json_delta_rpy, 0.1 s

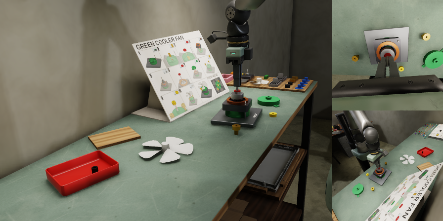R 461 -148 128, 0 0 -100, 13 -99 0, 7. Base. Camera 79 846 404, 53 -78 -33, -84 -54 -7

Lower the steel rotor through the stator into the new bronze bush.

{"arm": {"position": {"x": -1.0, "y": 0.0, "z": -1.9}, "grip": 0.00}}
